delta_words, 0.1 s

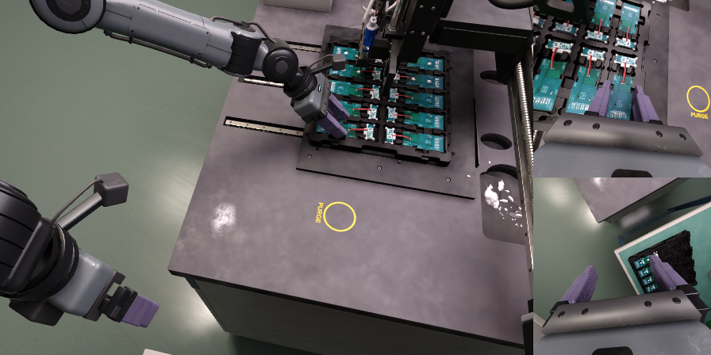R -193 466 115, 11 99 4, 88 -8 -46, 94. L 145 698 535, 66 73 -17, -20 -4 -98, 40. Base. Camera 1620, -2 87 50, 100 2 0

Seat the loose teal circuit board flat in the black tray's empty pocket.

L right 0 tipaway 0 close 40 B500500500
